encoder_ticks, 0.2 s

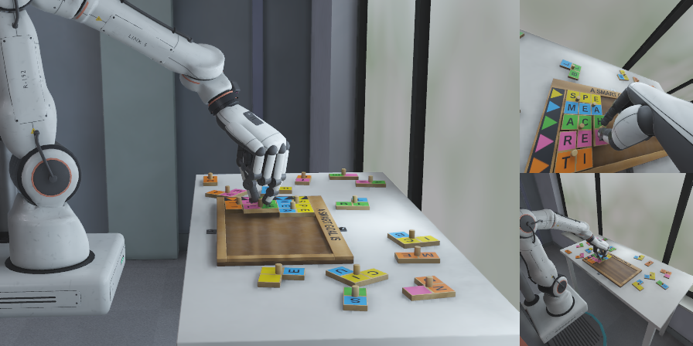R joints -23 -14 134 -52 51 64, 480 96 52, -3 5 -100, 87 -49 -5, 0, tips 20 52 176, 23 80 178, 9 64 92, -15 60 81, -31 59 74. Torso joints 304. Base. Camera 384 -1474 448, 6 97 -22, 100 -6 0
1784,1886,3569,1460,2631,2778,0,20,52,176,23,80,178,9,64,92,-15,60,81,-31,59,74,304,0,0,2048

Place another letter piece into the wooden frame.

1785,1890,3574,1456,2622,2788,0,19,58,174,24,74,176,9,64,92,-14,59,82,-30,59,74,304,0,0,2048
